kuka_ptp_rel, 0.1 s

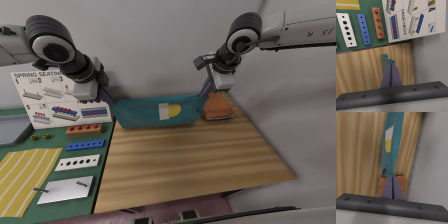R joints 131 43 -125 110 -85 64 -28, 526 -211 987, 40 0 -92, 92 0 40, 3. L joints 113 43 -101 110 85 -79 -23, 523 178 987, 40 0 -92, 92 0 40, 3. Torso joints 312. Base. Head -7 46. Camera 150 -10 1283, 69 -8 -72, -12 -99 0

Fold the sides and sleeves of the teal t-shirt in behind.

R: PTP_REL {A1 -0.25, A2 0.69, A3 -0.40, A4 1.89, A5 -0.98, A6 -0.25, A7 1.44}
R: GRIP(1.6)
L: PTP_REL {A1 -0.44, A2 0.74, A3 -0.28, A4 2.06, A5 -0.75, A6 0.07, A7 1.39}
L: GRIP(0.0)
